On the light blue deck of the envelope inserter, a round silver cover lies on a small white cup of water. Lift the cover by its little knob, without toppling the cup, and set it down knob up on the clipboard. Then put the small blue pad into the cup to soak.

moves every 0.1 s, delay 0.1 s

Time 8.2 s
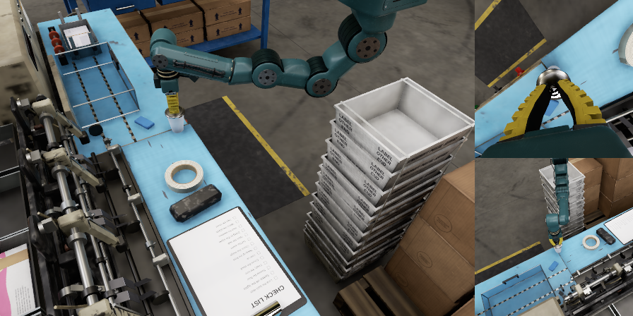C546 R445680484500600500514500401013e518635472

R500490500
R500482500
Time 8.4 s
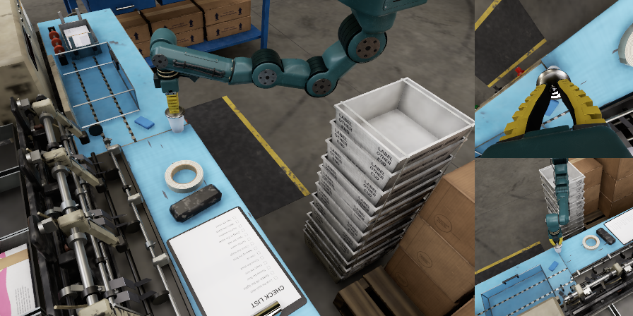C546 R446679484500600500514500401012e518634472

R500479500
R500482500
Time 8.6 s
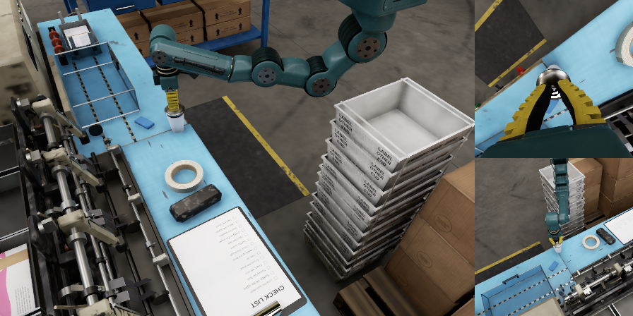C546 R446675484499600500514500401012e518632472

R500488500
R500494500
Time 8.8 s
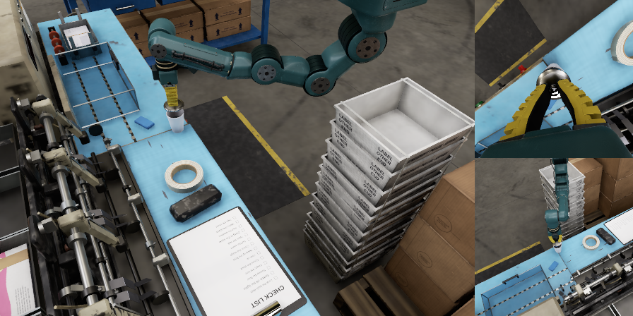C546 R446671484500600500514500401012e517631472

hold
hold
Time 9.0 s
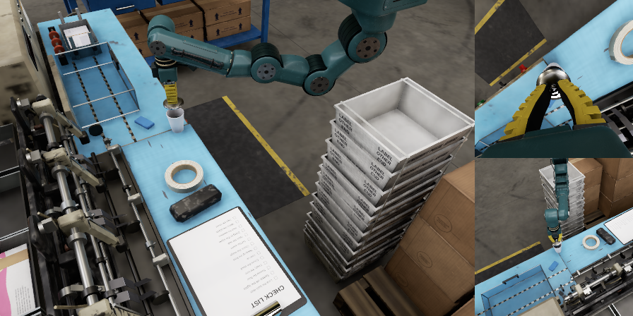C546 R445671484500600500514500401012e517630472

R503501491500498500500
R506501480500496500500
